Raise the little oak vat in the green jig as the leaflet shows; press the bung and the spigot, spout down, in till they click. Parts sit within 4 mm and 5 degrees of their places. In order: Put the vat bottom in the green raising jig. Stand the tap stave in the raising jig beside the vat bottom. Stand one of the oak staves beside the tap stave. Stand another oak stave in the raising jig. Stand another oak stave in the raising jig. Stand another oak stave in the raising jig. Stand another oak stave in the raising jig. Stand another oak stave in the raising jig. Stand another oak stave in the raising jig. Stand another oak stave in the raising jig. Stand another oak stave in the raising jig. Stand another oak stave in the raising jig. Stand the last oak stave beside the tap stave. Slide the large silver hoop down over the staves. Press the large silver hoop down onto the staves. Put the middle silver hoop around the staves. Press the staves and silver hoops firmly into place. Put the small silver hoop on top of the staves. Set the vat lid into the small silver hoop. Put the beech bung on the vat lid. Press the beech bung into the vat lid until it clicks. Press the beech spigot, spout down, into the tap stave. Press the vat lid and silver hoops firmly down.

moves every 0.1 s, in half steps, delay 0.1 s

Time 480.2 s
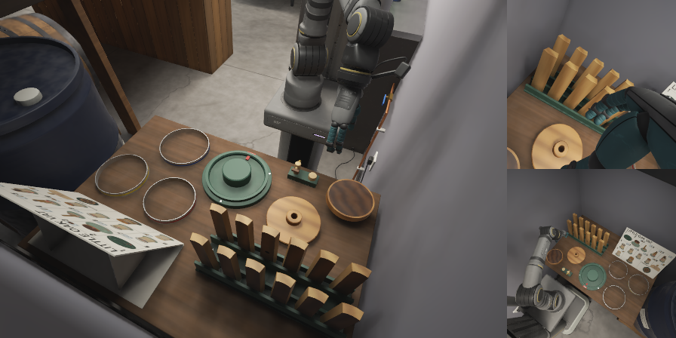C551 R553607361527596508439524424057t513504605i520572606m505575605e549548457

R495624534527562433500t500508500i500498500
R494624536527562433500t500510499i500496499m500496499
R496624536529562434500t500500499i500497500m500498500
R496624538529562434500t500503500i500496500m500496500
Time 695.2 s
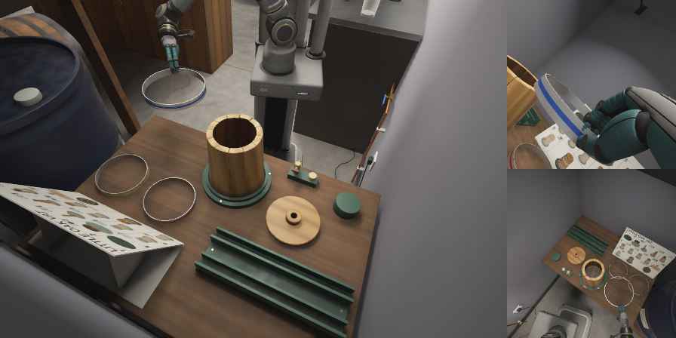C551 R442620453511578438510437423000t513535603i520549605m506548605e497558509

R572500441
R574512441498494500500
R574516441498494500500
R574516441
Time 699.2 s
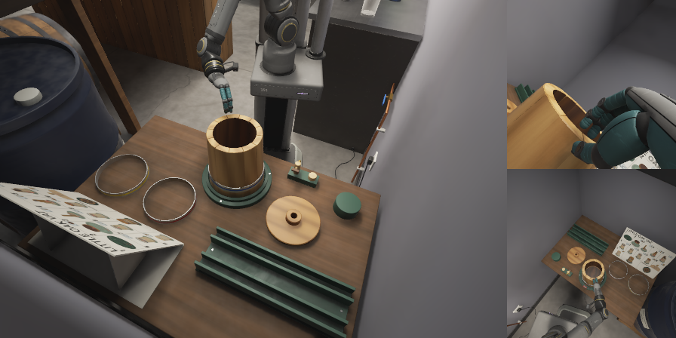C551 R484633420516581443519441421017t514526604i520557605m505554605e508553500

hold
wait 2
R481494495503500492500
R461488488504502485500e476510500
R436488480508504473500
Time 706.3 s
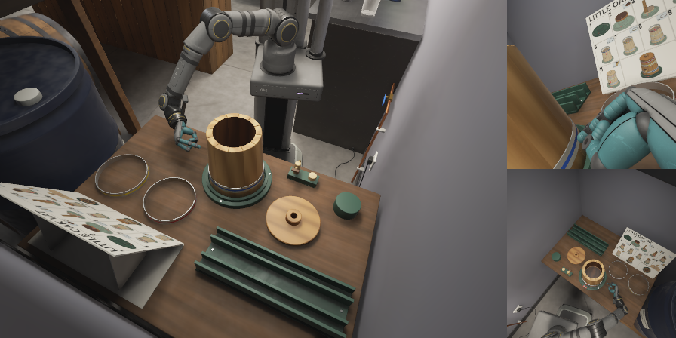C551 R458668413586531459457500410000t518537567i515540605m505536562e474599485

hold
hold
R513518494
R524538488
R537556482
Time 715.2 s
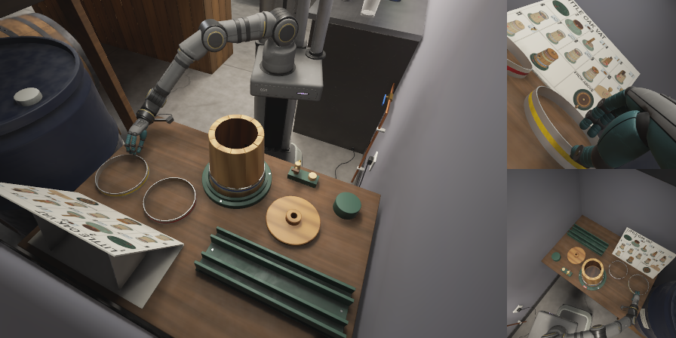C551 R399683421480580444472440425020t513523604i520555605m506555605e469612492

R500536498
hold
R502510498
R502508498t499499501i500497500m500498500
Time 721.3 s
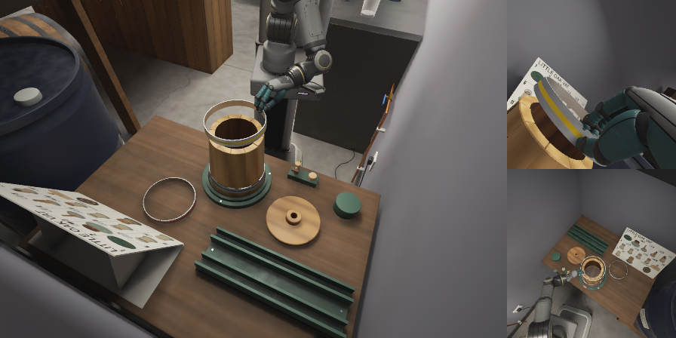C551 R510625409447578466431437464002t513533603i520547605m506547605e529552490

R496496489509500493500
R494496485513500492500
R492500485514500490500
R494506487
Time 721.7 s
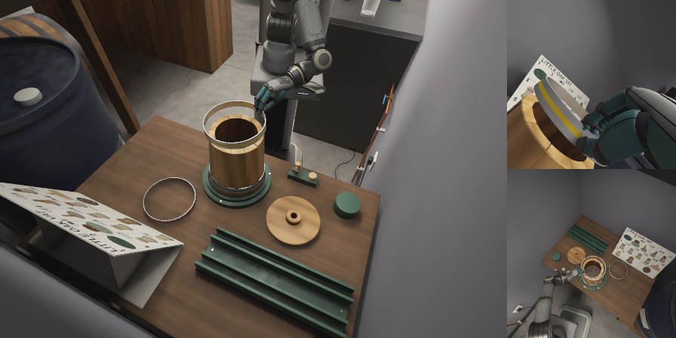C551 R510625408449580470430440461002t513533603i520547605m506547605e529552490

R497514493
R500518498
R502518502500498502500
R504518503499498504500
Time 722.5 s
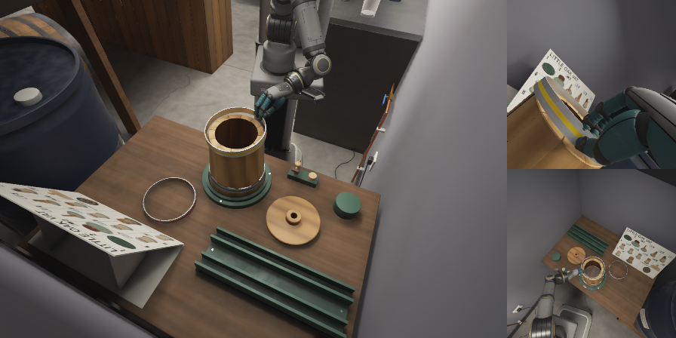C551 R510630407450582472429442459002t513533603i520547605m506547605e528554487

R500516502497500506500
R500514500t501506498i499497499m500497498
Rt500499500i500499500m500499500
Ri500501500m500501500
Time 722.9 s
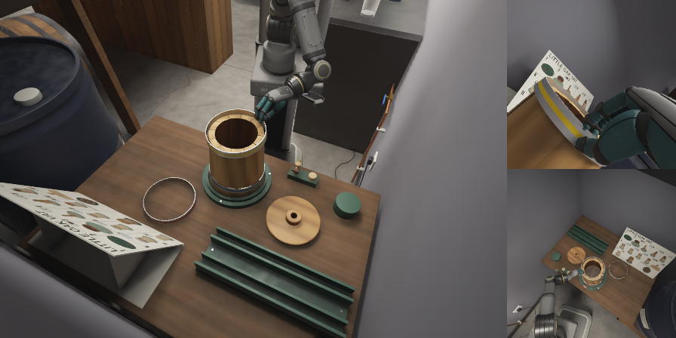C551 R511633407448580471431440460002t513533603i520548606m506547605e527555484

Rt500499500i500501500m500501500
Rt501499500i500501499m500502499
Rt501498500i500502499m500502499
Rt500494500i500505499m499505499
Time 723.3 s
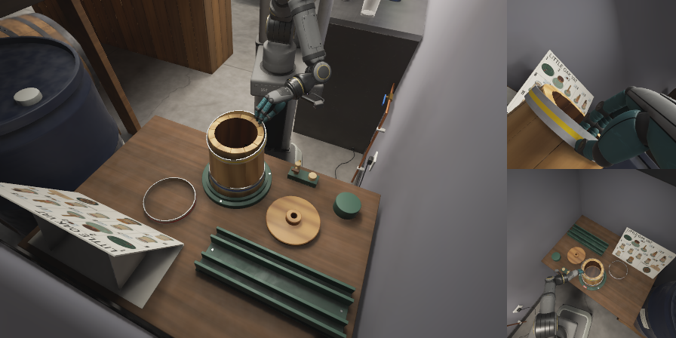C551 R510633407447580470431439460008t513530604i520550606m506551606e527556483

Rt500493501
Rt500495501i500503500
Rm500501500
hold
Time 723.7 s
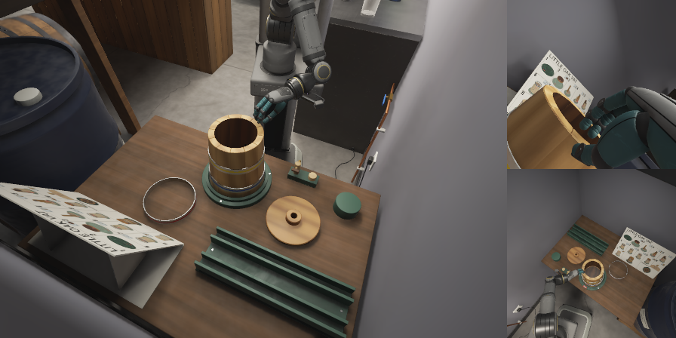C551 R511633407447580470431439460019t513524604i520555605m505555605e527556483

hold
hold
hold
R498500502
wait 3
R509496508494500509500
R522498516487498518500
R538514526479498533500
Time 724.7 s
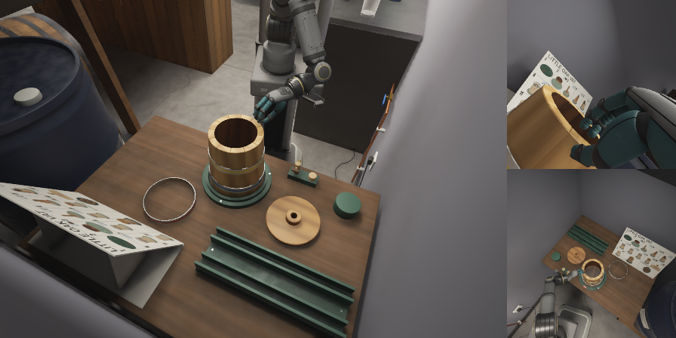C551 R511633408445578469433437461019t513524605i520555605m505555605e527556483

R548536532473496542500
R539568524476496539500
R520594511481496529500e552594401
R504610503488498522500e570598416
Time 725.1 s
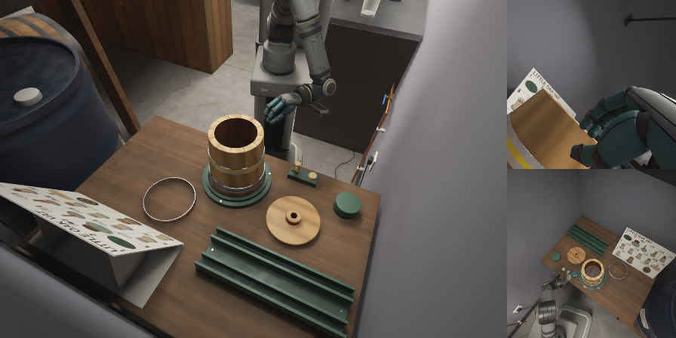C551 R518639412432560459448420469019t513524605i520555605m505555605e531563472

R496612499491498517500e583598434
R492596497494498513500e572586453
R489574494495498507500e548568467
R485550494
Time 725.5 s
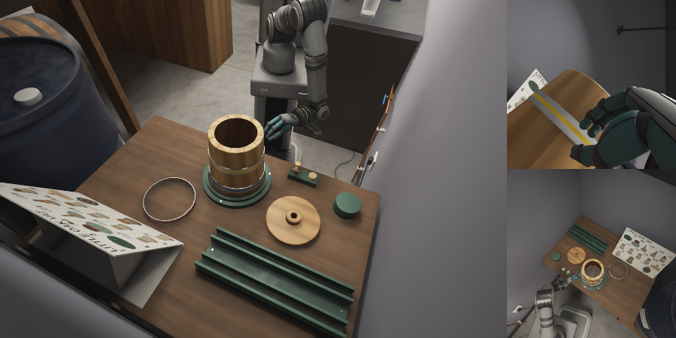C551 R517656412426551455457414473019t513524605i520555605m505555605e542579459

R483530491
R483516491
R483506491
R489498494
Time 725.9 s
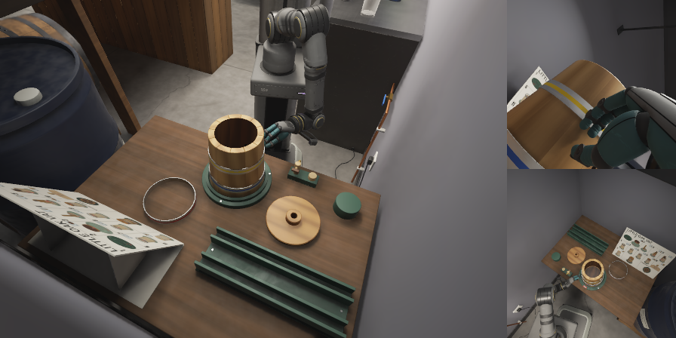C551 R515662410426550455458413474019t513524605i520555605m505555605e545586456

R492492497
R494490497m500500501
R494488497
R494488497
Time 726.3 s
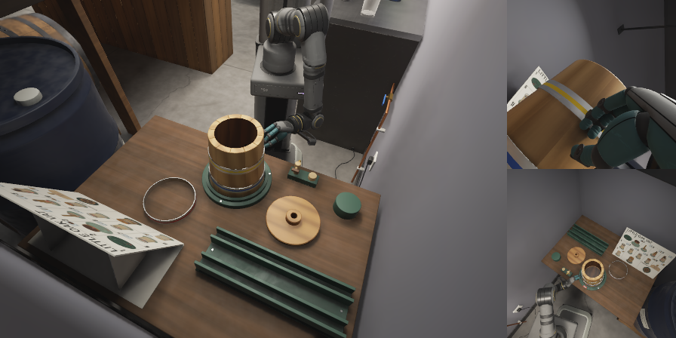C551 R514661410426550455458413474017t513524605i520554605m505553605e544585457

R496488497m500503501
R494488497
R496486499i500503501m501505502
R496486499m501507502
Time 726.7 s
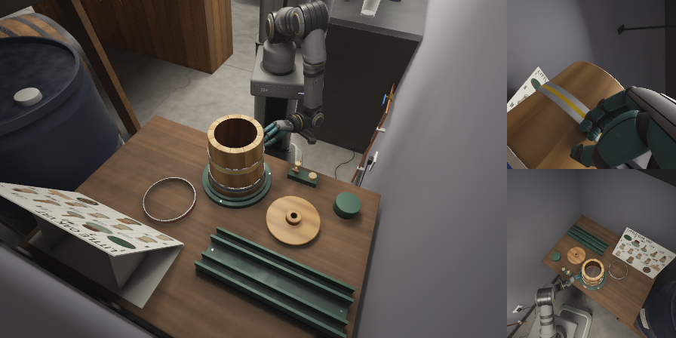C551 R513659410426550455457413474016t513524605i520552604m505551604e544584457

R496488499i501504502
R502494502m500506502
R507498505i501504501m500506502
R513500508i501504501
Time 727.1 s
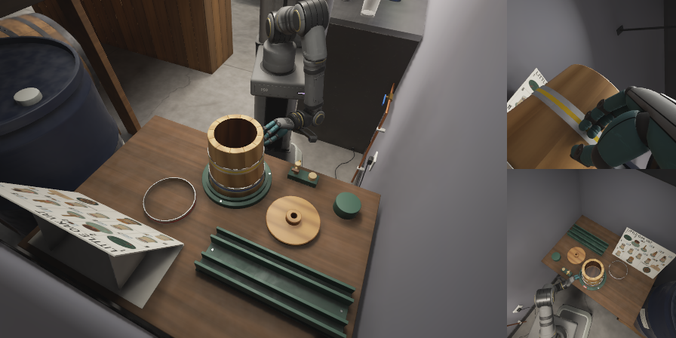C551 R514657410426550454457413474018t513524605i520554606m506555605e544582458

R518498513i500501500
R527484519i500499499m500499499e520486515
R535468524m500497499e530472527
R541456525m500497499e529462535
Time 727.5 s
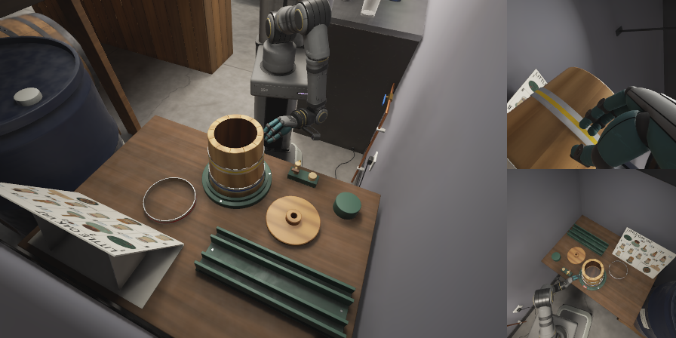C551 R517656412426550454457413474021t513524605i520555606m506558606e545581459

R541454525
R528466517
Rm500499500
R504494503
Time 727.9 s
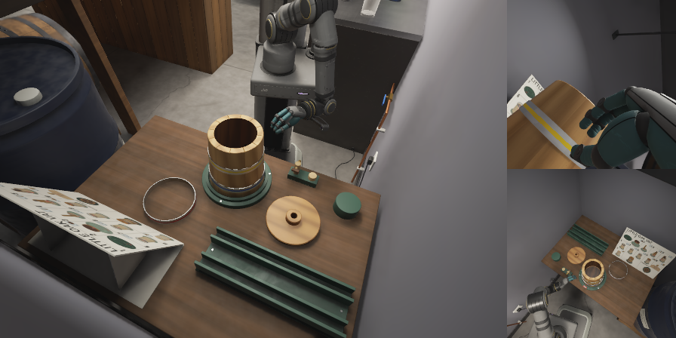C551 R523650416426550454457413474019t513524605i520555605m506555605e549575464

hold
hold
hold
R485516494
R472532485
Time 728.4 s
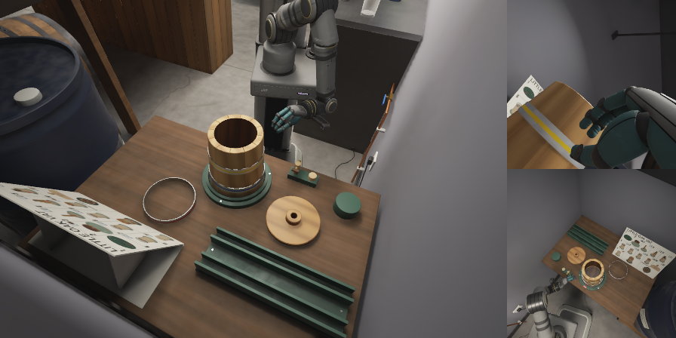C551 R524649416426550455457413474019t513524605i520555605m506555605e550575464

R461546478
R457552475
R463552480
R472544485
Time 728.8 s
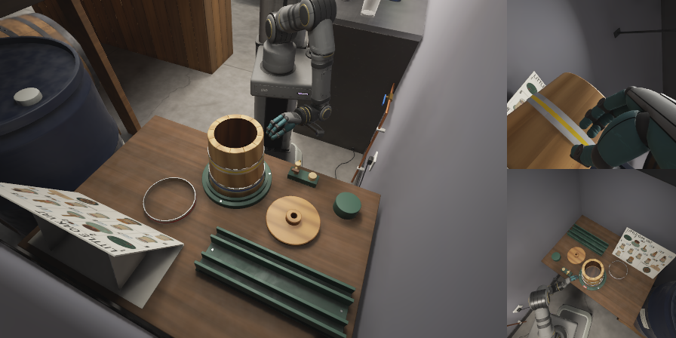C551 R519656413426550455458413474019t513524605i520555605m506555605e549580460

R480530489
R483518491
R485508492
R487502494
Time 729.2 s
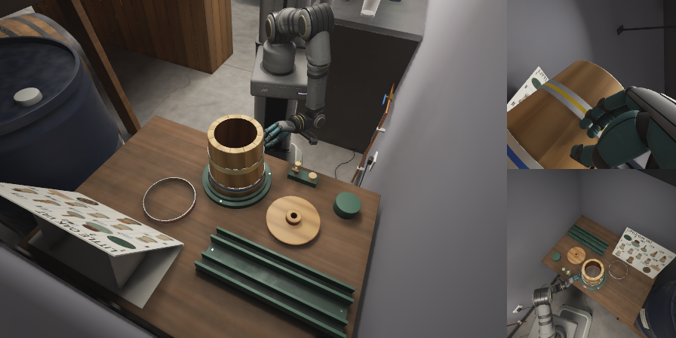C551 R515662411426550455458413474019t513524605i520555605m506555605e548586457

R489496494
R492492497
R494490497
R494490497
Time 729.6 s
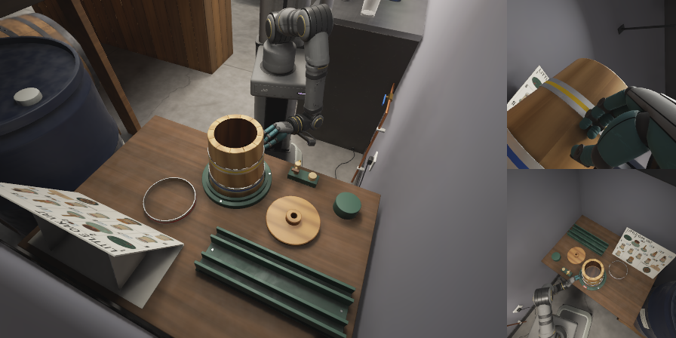C551 R513662410426550455457413474018t513524605i520555605m505553605e547585457

R494488497m500503501
R494486497i500501501m500505501
R494486497
R494488497m500506501
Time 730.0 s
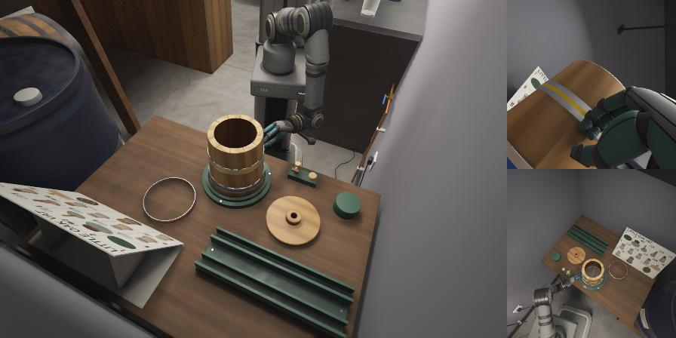C551 R513660410426550455457413474016t513524605i520553605m505552604e547584458

R494486497i500504501m500507502
R494488499i500505501m500507502
R500492502i500506501
R507496505m501507503
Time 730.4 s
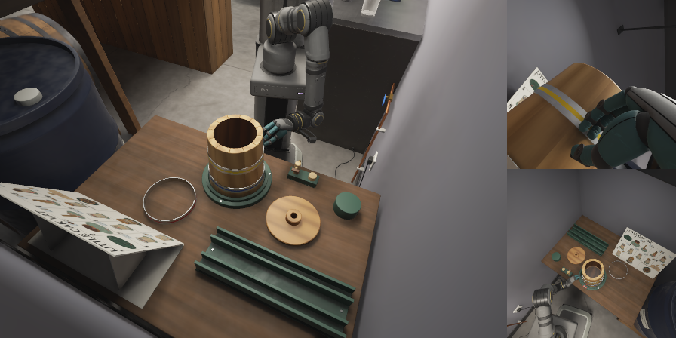C551 R513658410426550454457413474016t513524605i520552605m505553604e547582459

R515500508i501505501
R520498511
R527486519i500499500m500499500
R535470524i500498500m500496499
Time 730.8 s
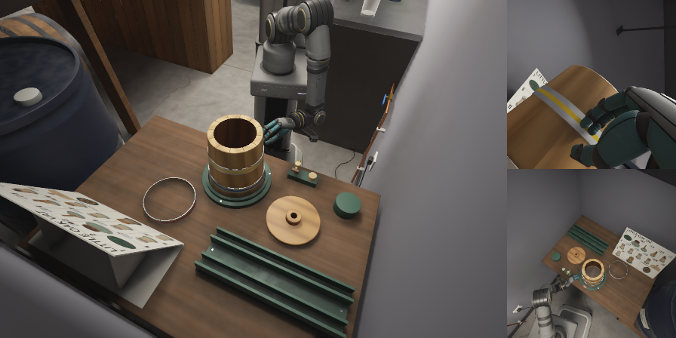C551 R515658411426550455457413474022t513524605i520557606m506559607e548582459

R541456525
R539454524i500498500m500497499
R528466517
R515482510
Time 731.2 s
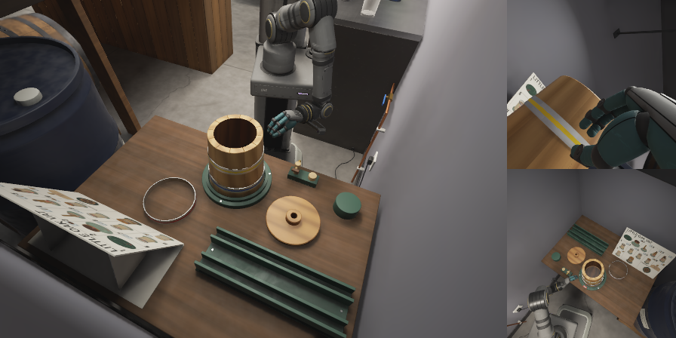C551 R522651415426550454457413474019t513524605i520555606m506555606e550576464

hold
hold
hold
R480520489
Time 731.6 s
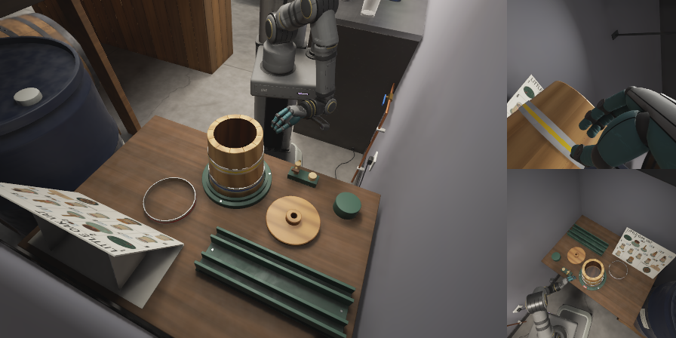C551 R524650416426550454457413474019t513524605i520554606m506555606e550575464

R463540478
R454556472
R457558475
R464548482
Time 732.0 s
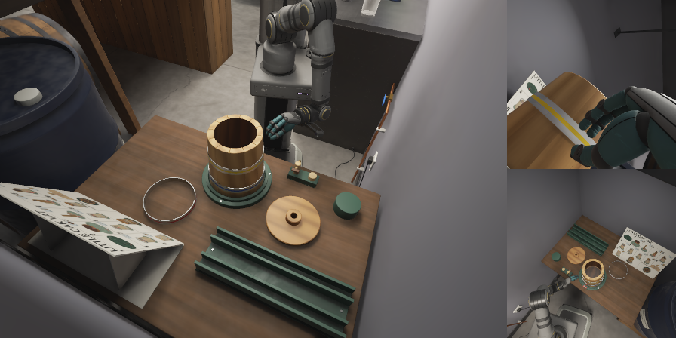C551 R518656413426550455458413474019t513524605i520554606m506555606e549579461

R474536486
R480522489
R483510489
R487500494
